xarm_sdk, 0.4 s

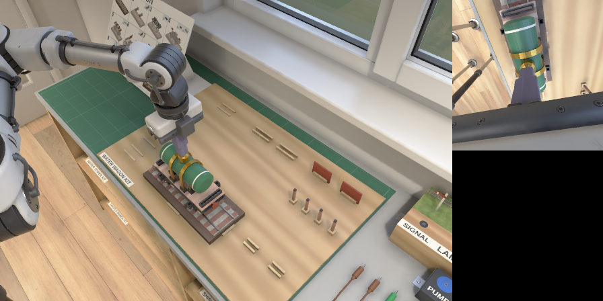R 585 -31 197, 0 -1 -100, 99 -16 0, 0. Base. Camera 236 -476 817, 49 44 -75, 62 -78 -5
arm.set_servo_cartesian([585.2, -30.7, 196.6, 179.9, 0.3, 80.9])
arm.set_gripper_position(0)
base.move(0.0, 0.0, 0.0)

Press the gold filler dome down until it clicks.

arm.set_servo_cartesian([585.5, -30.4, 185.0, 179.8, 0.3, 80.9])
arm.set_gripper_position(2)
